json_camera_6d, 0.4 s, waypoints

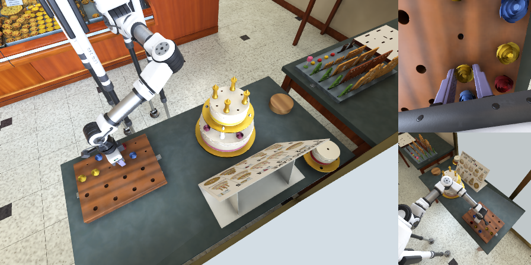R -344 123 857, 5 53 85, -58 -67 46, 29. Base. Camera 825, -3 -54 -84
{"arm": {"position": [-0.344, 0.123, 0.857], "rotation": [-0.811, 0.514, -0.279, -0.583, -0.672, 0.456], "gripper": 0.029}, "base": [0.000, 0.000, 0.000]}

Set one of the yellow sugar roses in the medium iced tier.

{"arm": {"position": [-0.344, 0.101, 0.824], "rotation": [-0.796, 0.530, -0.293, -0.604, -0.657, 0.450], "gripper": 0.026}, "base": [0.000, 0.000, 0.000]}
